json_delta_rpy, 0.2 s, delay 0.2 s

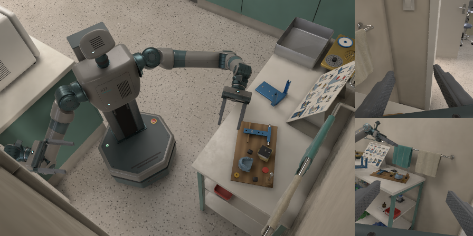R 392 -351 297, 56 82 -8, 83 -56 3, 128. L 656 346 331, 64 -71 -31, -71 -69 12, 75. Base. Camera 1214 -121 1551, -49 20 -85, 49 87 -8

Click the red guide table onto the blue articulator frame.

{"right": {"position": {"x": 0.1, "y": 0.3, "z": 0.1}}, "left": {"position": {"x": 31.6, "y": 25.8, "z": -41.3}, "rotation": {"roll": 5.6, "pitch": 4.1, "yaw": 2.9}, "grip": 0.53}}
